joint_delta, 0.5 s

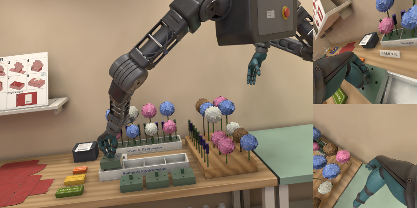R joints -37 20 39 136 49 -96 31, 250 -395 340, -25 49 -84, 77 -43 -48, 96, tips 15 -12 123, 21 106 124, 4 106 125, -13 107 122. L joints 34 46 -72 72 13 -33 74, 555 353 105, 3 0 -100, -98 -19 -3, 4, tips 15 -33 124, 25 -52 126, 6 -52 124, -10 -43 56. Torso joints 763. Base. Camera -635 1067 617, 74 -64 -21, -67 -74 -11

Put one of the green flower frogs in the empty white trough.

R500500499500500500500500 L476484521484434504544496t501486495i496509497m500505497r500500500 B500500500
